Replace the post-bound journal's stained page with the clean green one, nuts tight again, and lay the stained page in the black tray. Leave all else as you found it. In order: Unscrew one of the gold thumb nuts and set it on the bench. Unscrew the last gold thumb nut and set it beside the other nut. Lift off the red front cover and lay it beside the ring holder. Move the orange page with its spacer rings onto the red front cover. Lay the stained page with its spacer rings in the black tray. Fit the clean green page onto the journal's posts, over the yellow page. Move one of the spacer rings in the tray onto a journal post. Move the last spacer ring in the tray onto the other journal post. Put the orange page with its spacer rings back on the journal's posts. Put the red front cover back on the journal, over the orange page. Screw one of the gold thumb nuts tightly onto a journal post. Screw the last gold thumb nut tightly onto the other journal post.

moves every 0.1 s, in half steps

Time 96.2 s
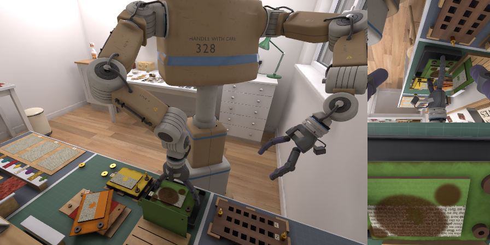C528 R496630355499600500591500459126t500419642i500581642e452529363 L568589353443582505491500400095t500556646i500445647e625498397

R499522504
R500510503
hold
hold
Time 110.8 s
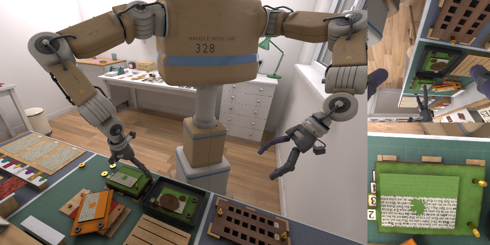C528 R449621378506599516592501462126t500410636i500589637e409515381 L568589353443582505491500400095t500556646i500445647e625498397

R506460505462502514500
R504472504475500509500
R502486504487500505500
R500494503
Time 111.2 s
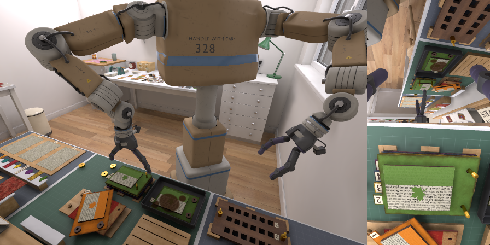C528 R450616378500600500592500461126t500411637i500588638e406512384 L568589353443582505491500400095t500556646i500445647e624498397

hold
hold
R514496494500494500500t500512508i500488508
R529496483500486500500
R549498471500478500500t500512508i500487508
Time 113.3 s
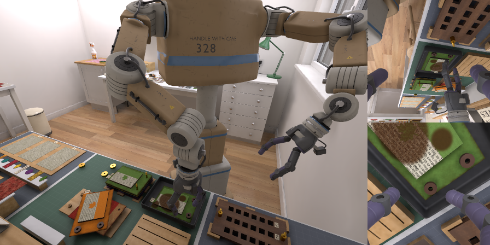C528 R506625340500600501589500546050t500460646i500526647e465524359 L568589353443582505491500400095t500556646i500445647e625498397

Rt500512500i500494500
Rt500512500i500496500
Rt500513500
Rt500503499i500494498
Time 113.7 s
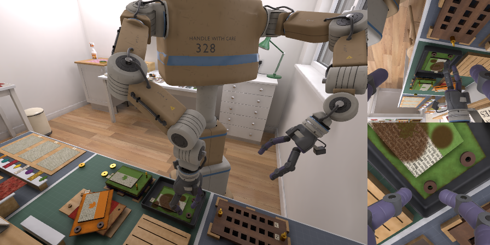C528 R506626340500600500589500546029t500474646i500519647e465524359 L568589353443582505491500400095t500556646i500445647e625498397

Rt500512496i500480492
Rt500506499i500493498
R497498503t500516495i500483492
Rt500499501i500507503
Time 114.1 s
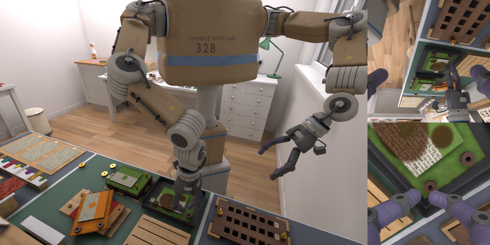C528 R506626340500600500589500546005t500485644i500507643e465524359 L568589353443582505491500400095t500556646i500445647e625498397

Rt500496502i500512504
hold
hold
R503504503499488501500t500497501i500506501
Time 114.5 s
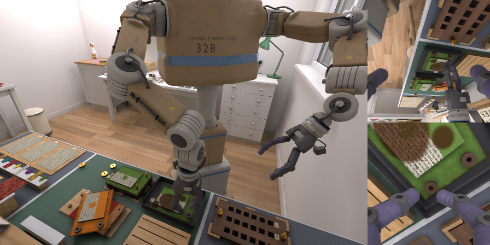C528 R505626340500600500589500546020t500481646i500517646e465524359 L568589353443582505491500400095t500556646i500445647e625498397

R506512500499476501500t500498500
R506514500500476500500i500502500
R506514500500482500500
R501508501
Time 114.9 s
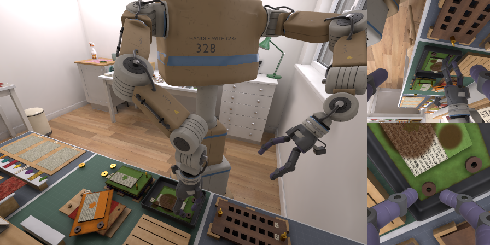C528 R507629339500600500580500559025t500479646i500520646e469526360 L568589353443582505491500400095t500556646i500445647e625498397

R500502503
hold
hold
hold
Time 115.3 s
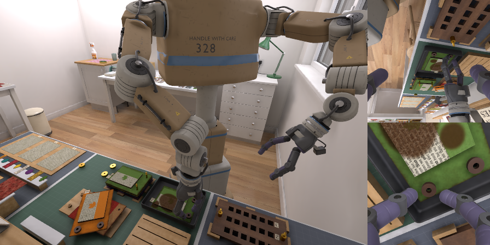C528 R507630339500600500580500560024t500479646i500520646e470526360 L568589353443582505491500400095t500556646i500445647e625498397

R499504504
R499510504500498500500
R499506504
hold
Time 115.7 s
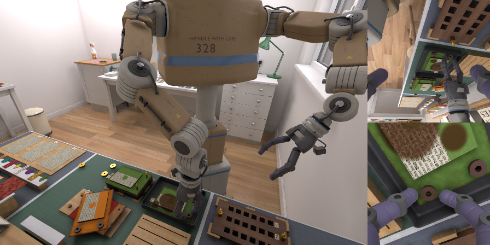C528 R507632339500600500579500561024t500479646i500520646e470527361 L568589353443582505491500400095t500556646i500445647e625498397

hold
Rt500505500i500495500
R499498501499502499500
Rt500505500
Rt500505500i500495500
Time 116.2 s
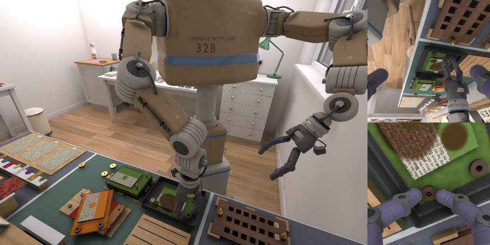C528 R507632339500600499580500560015t500484646i500516646e470527361 L568589353443582505491500400095t500556646i500445647e625498397

R500496503t500505500i500495500
Rt500505500i500495500
Rt500502499i500496498
Rt500504497i500492496
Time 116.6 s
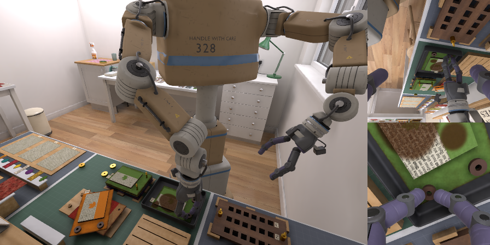C528 R507632339500600499580500560008t500488646i500513646e470527361 L568589353443582505491500400095t500556646i500445647e625498397

Rt500503498
Rt500505499i500493498
hold
hold
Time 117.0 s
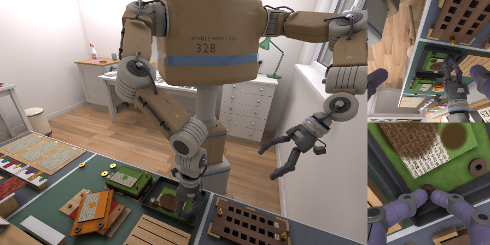C528 R507632339500600499580500560003t500490645i500510645e470527361 L568589353443582505491500400095t500556646i500445647e625498397

hold
R497488503
R497478503
R492474506
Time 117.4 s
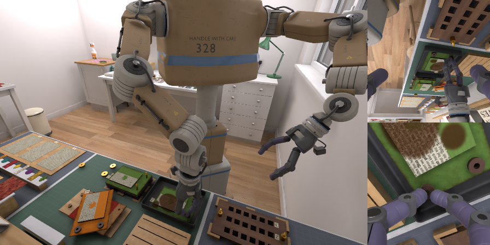C528 R506630339500600499580500560003t500490646i500509645e468526360 L568589353443582505491500400095t500556646i500445647e625498397

R481476512
R461482521
R446488526
R436492531e438490499
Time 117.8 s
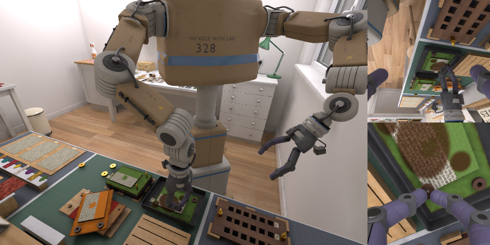C528 R499626343500600499580500560003t500490646i500509645e458524359 L568589353443582505491500400095t500556646i500445647e625498397

R430494534e438490502
R433494533
R433492533
R435484532
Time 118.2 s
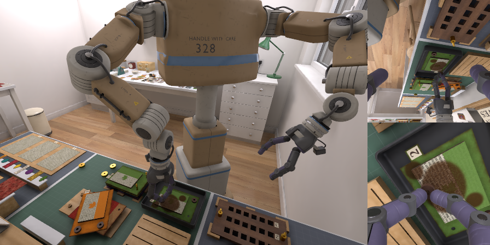C528 R482625351500600499580500560003t500490646i500509645e442521361 L568589353443582505491500400095t500556646i500445647e625498397

R433478533
R436472531
R440468529
R449468526
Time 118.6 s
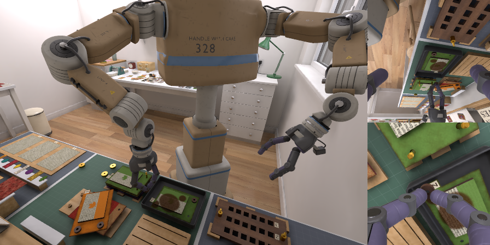C528 R469619357501600499580500560003t500490646i500509645e427516366 L568589353443582505491500400095t500556646i500445647e625498397

R457474523
R464486518501500501500
R468496517
R476500514
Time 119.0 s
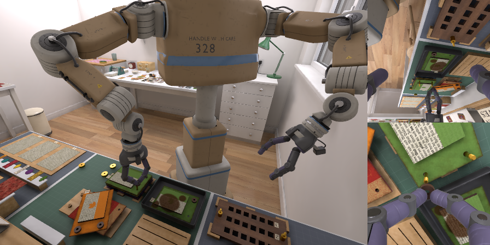C528 R461617361500600500580500560003t500490646i500509645e420513370 L568589353443582505491500400095t500556646i500445647e625498397

R482498511
R490498507
hold
hold
hold
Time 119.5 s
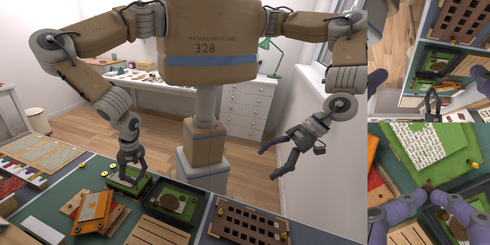C528 R459617361500600500580500560003t500490646i500509645e418513372 L568589353443582505491500400095t500556646i500445647e625498397

hold
hold
hold
R503496503
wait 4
R504498504
R504502504
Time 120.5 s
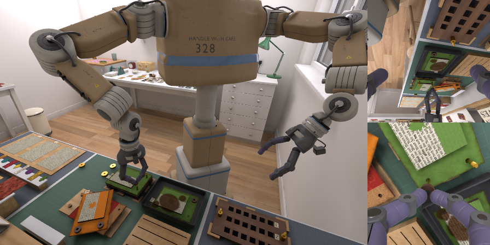C528 R459617361500600500580500560003t500490646i500509645e418513372 L568589353443582505491500400095t500556646i500445647e625498397

R503506503
R502506504
R502506504
R500508503
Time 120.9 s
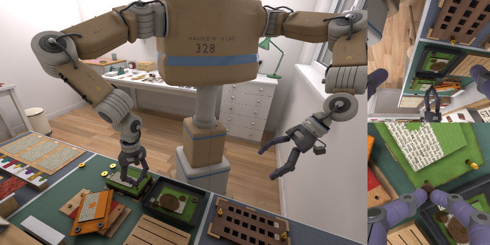C528 R460619362500600500580500560003t500490646i500509645e419514371 L568589353443582505491500400095t500556646i500445647e625498397

R501508501
R501506501
R500506503
R500508503
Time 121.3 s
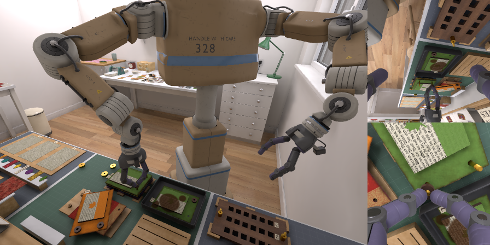C528 R460621362500600500580500560003t500490646i500509645e419515372 L568589353443582505491500400095t500556646i500445647e625498397

R503510503
R503510503
R502508504
R502508504
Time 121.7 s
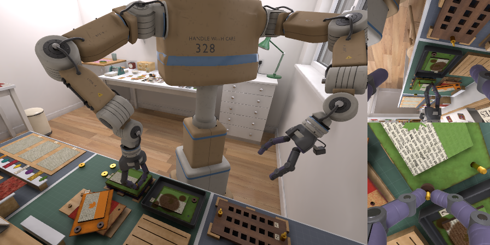C528 R460624361500600500580500560003t500490646i500509645e420517371 L568589353443582505491500400095t500556646i500445647e624498397

R502510504
R502508504
hold
hold
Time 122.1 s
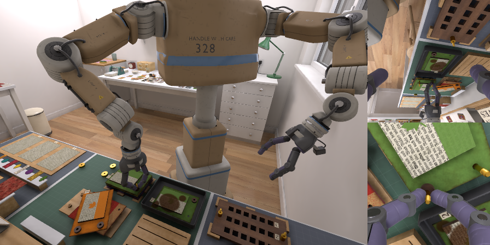C528 R460625362500600500580500560003t500490646i500509645e420518372 L568589353443582505491500400095t500556646i500445647e625498397

hold
R501500501t500502499i500498499
Rt500501500i500500501
Rt500498500i500502500
R503496503t500495500i500504500
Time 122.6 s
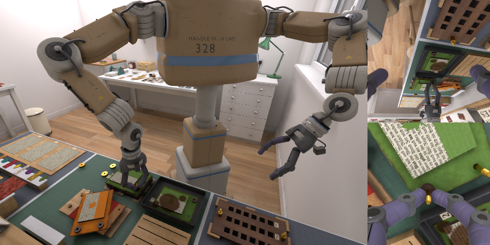C528 R460626361500600500580500560005t500489646i500510646e420518372 L568589353443582505491500400095t500556646i500445647e625498397

R502488504t500492500i500508500
R500480503t500491500
R500466503t500495501i500505501e496478493
R503456503t500499501
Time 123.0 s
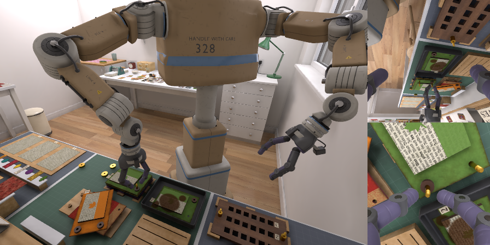C528 R459622362500600500580500560020t500480646i500517646e419515371 L568589353443582505491500400095t500556646i500445647e625498397

R507466501t500501500
R513484501i500501500
R534492499500502500500
R561496494500504500500
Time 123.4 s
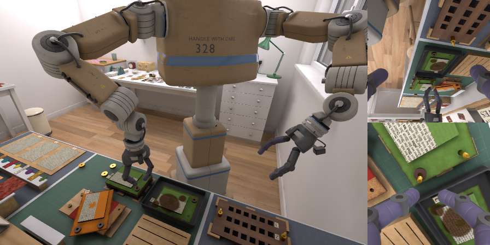C528 R463617361500600500580500559020t500481646i500518646e421514369 L568589353443582505491500400095t500556646i500445647e625498397

R587498491500504500500
R609496489500504500500
R618496487500504500500
R621498487500504500500
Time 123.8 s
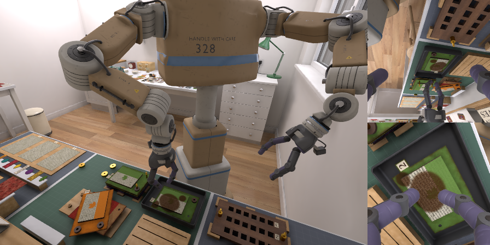C528 R488618357501600500582500557021t500481646i500518646e439519361 L568589353443582505491500400095t500556646i500445647e625498397

R617504489499506501500
R607512491499506501500e613516490
R589526493500504500500e598518501
R562534495
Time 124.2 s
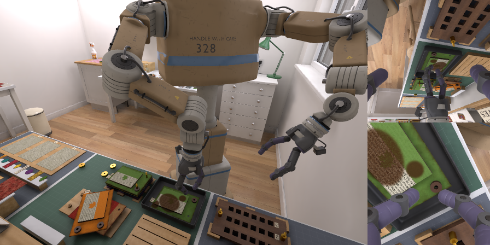C528 R510622355500600501584500554021t500481646i500519646e463523358 L568589353443582505491500400095t500556646i500445647e625498397

R531528499
R513514501
R501504501
R499500501499502499500
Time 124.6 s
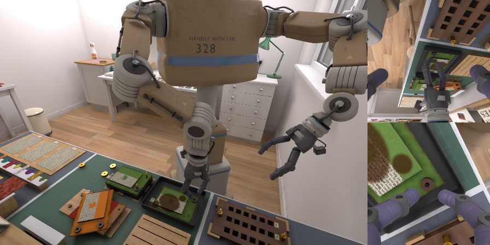C528 R513626354500600500584500554021t500481646i500519646e468526360 L568589353443582505491499400095t500556646i500445647e625498397

hold
hold
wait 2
R497496503
hold
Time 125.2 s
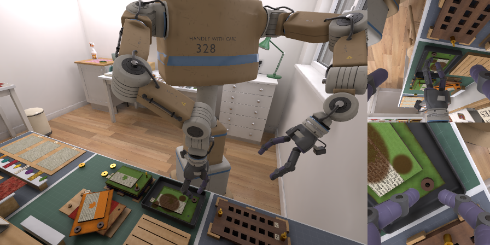C528 R512626354500600500585500553021t500481646i500519646e468526360 L568589353443582505491500400095t500556646i500445647e625498397

hold
R499498501
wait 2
R497510503
R497522503
